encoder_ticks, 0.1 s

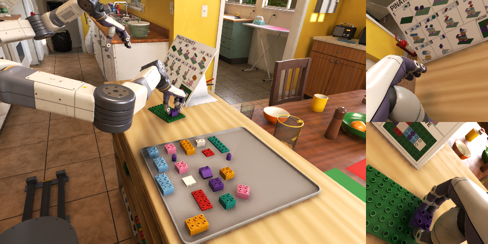R joints 71 52 -76 90 52 -63 49, 660 -305 36, 1 0 -100, 99 -11 1, 27, tips 16 25 124, 24 66 125, 7 67 125, -10 42 56, -22 41 51. L joints 90 18 -66 88 55 -97 60, 624 32 248, 0 0 -100, -100 0 0, 96, tips 15 12 123, 21 -106 124, 4 -106 125, -13 -107 122, -28 -104 102. Torso joints 704. Camera 29 -944 495, 64 59 -50, 69 -72 4
2859,2643,1189,3070,2634,1334,2609,27,16,25,124,24,66,125,7,67,125,-10,42,56,-22,41,51,3076,2256,1292,3047,2672,940,2730,96,15,12,123,21,-106,124,4,-106,125,-13,-107,122,-28,-104,102,704

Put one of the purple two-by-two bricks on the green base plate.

2859,2641,1177,3064,2630,1347,2615,12,17,39,121,23,60,123,6,60,123,-10,42,57,-21,40,52,3075,2256,1292,3048,2671,940,2731,96,15,12,123,21,-106,124,4,-106,125,-13,-107,122,-28,-104,102,705
